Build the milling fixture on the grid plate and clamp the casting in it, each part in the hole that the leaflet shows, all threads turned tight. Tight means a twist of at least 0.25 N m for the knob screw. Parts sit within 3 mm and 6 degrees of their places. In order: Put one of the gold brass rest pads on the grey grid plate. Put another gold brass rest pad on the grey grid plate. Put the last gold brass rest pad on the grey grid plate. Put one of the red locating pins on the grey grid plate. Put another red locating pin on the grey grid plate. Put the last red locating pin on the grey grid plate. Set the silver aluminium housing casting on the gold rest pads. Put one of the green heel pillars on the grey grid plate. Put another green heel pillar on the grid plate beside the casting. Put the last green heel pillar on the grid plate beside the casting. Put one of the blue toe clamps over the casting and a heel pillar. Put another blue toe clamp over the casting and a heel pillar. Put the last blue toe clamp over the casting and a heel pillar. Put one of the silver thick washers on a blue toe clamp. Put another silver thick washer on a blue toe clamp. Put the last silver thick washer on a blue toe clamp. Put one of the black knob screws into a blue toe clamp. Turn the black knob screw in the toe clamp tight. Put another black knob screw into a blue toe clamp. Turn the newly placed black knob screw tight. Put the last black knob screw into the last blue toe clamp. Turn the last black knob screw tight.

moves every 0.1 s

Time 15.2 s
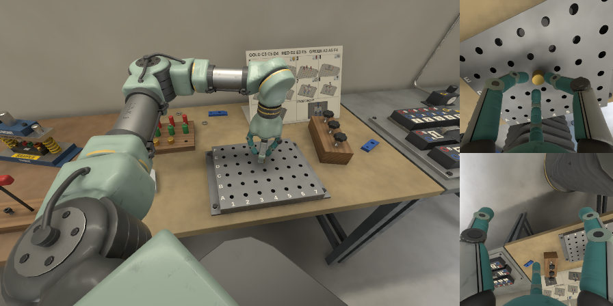C544 R597548275499600500424499565142t500418647i571541647m429541647e623516216 L522602357499600500594501534030t500523647i520488647m481488647e452544357 E541543

L457470509500495500500
L447479512500493500500
L442487513500492500500
L441492514500492500500
L441495513500492500500
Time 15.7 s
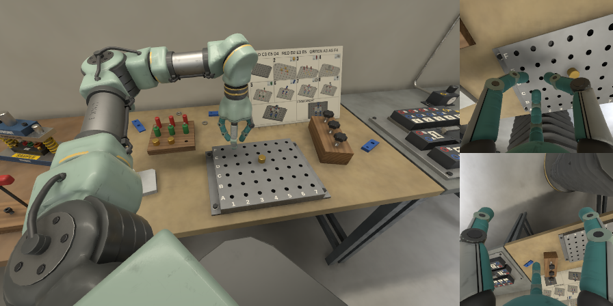C544 R597548275499600500424499565142t500418647i571541647m429541647e624516216 L502593362500600500590500543030t500523647i520488647m480488647e430542352 E541543

L441497513500493500500
L441498513500493500500
L441499513500492501500
L441499513500492501500
L442498513500492501500
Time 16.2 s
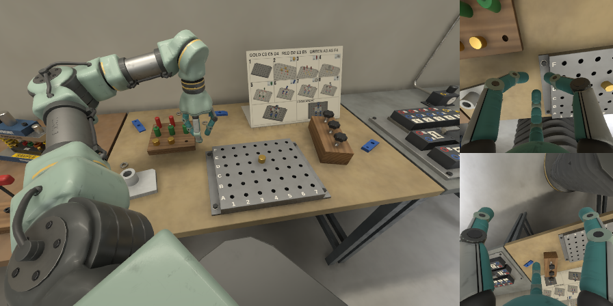C544 R597548275499600500424499565142t500418647i571541647m429541647e624516216 L472593369500600500584500555030t500523647i520488647m480488647e409547341 E541543

L442498513500492500500
L441498513500492500500
L441498513500492501500
L443500513500493501500
L446502512501493501500
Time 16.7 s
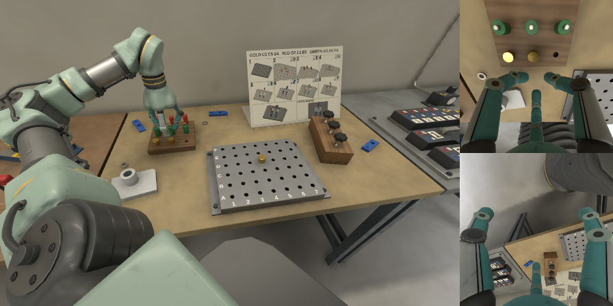C544 R597548275500600500424500565142t500418647i571541647m429541647e624516216 L444593376500600499576500565030t500523647i520488647m480488647e395555330 E541543

L455504510501494501500
L469505506
L483505503
hold
L498500499500499500500
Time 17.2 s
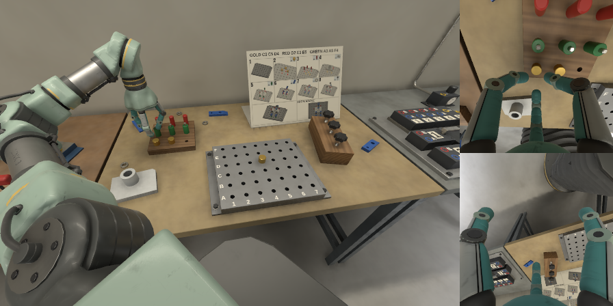C544 R597548275500600500424500565142t500418647i571541647m429541647e624516216 L431596379500600500573500569030t500523647i520488647m480488647e391558325 E541543

hold
hold
hold
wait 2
L501506499
L501514500e501505500
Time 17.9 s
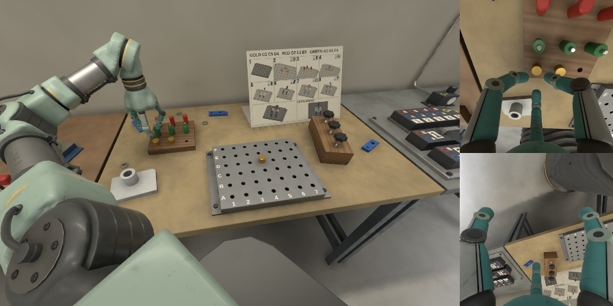C544 R597548275500600500424500565142t500418647i571541647m429541647e624516216 L431596379500600500572500569030t500523647i520488647m480488647e391558325 E541543

L500524500e500508498
L500528500
L500524499
L500518498t500496500i496503500m504502500
L500509498t500495500i495503500
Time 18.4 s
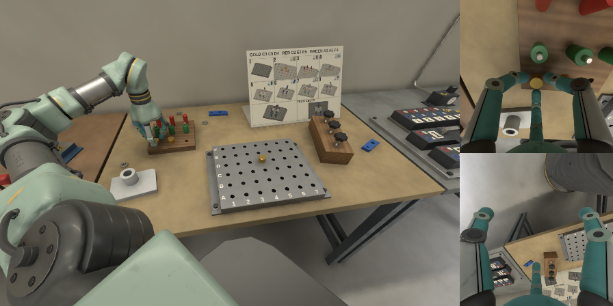C544 R597548275500600500424500565142t500418647i571541647m429541647e624515216 L431608379500600500572500569029t500522647i520489647m480489647e390561323 E541543

L500504498t500495500m504503500
Lt500496499i495503498m505503498
Lt500493497i490506495m509505496
Lt500493496m509505495
Lt500494497i492505496m507504496
Lt500495498i493504496m507503497
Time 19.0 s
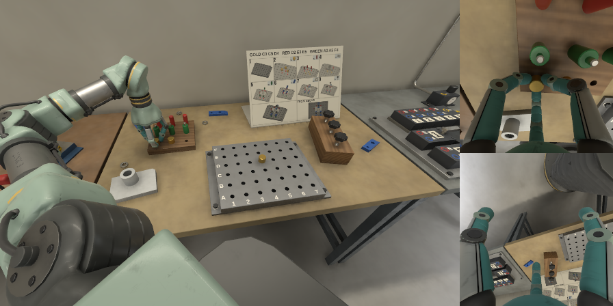C544 R597548275500600500424500565142t500418647i571541647m429541647e624515216 L431609379500600500572500569019t500518646i515491646m485491646e390561323 E541543

L500497499t500494498i492504496m507504497
L500492499t500494497i491505495m508504496
L501485499
L502472498
L505461496500501500500i491505496
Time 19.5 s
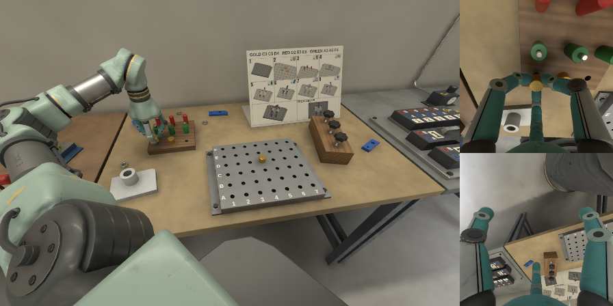C544 R597548275500600500424500565142t500418647i571541647m429541647e624515216 L431605379500600500572500569019t500517646i515492646m484491646e390560323 E541543

L516452492500503500500t500493497i490505495m510505495
L528450488500505500500t500491496i487506493m513507493
L543459482500506501500t500490495i485507492m515508492
L553472478500506501500t500489495i484508491m516508491
L559486475500506500500
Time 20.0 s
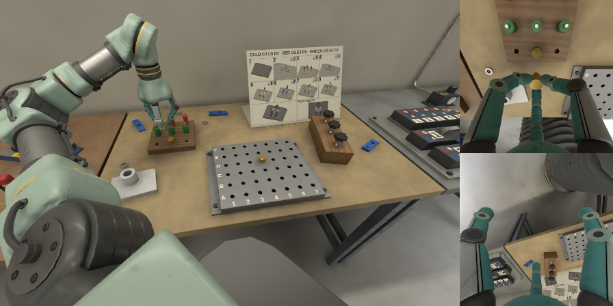C544 R597548275500600500424500565142t500418647i571541647m429541647e624515216 L448585373499600500577500563018t500516645i515492646m484492646e396553331 E541543

L560495474500506500500m517508491e524483520
L560502474499506499500e527484522
L560506474500506499500e531485523
L560511474500506499500e536486524
L560512474500506499500i484507491e541489525
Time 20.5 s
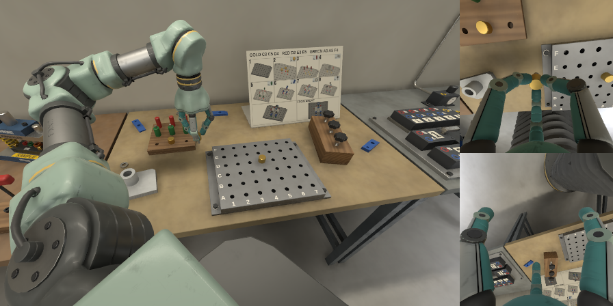C544 R597548275500600500424500565142t500418647i571541647m429541647e624516216 L476588361499600500583500555018t500516645i515492646m485491646e409546341 E541543

L560513475499506499500
L560514475499506499500
L560514475500506499500
L560514475500506499500
L557515476500506499500t500490496i484506492m516508491
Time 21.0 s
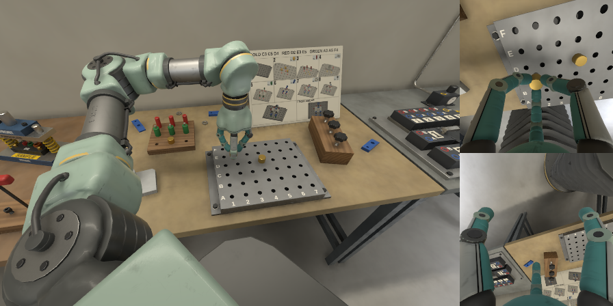C544 R597548275500600500424500565142t500418647i571541647m429541647e624515216 L504595351500600500588500547018t500516645i515492646m485491646e432544352 E541543

L551516478500505500500
L535516484
L519514491
L506509496t500492496i485505493m515507492
Li486505493m514507493
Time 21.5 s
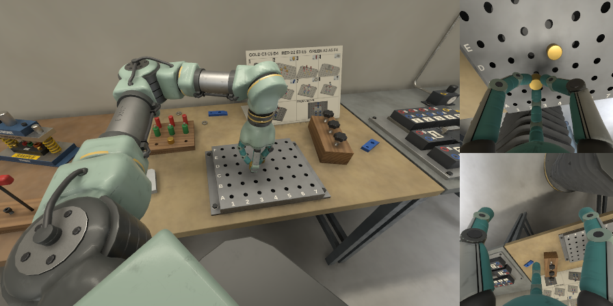C544 R597548275499600500424499565142t500418647i571541647m429541647e624515216 L516602345499600500590501544018t500516645i515491646m484491646e447547357 E541543

L500500499500501499500m514506493
Lt500493497i487504494
hold
hold
L499498499m513506494
hold
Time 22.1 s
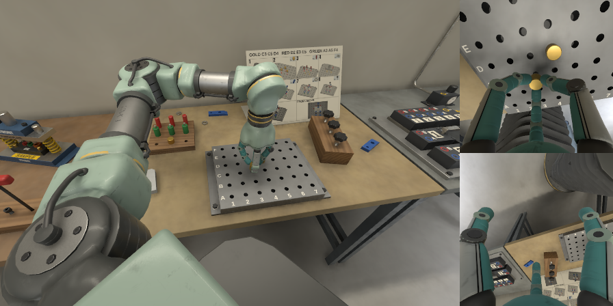C544 R597548275499600500424499565142t500418647i571541647m429541647e624515216 L517603346500600500590500543018t500516645i515491646m484491646e447547357 E541543

hold
Lt500494497
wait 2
Lm513505493
L500500499
L500501499m514506493
L500503499
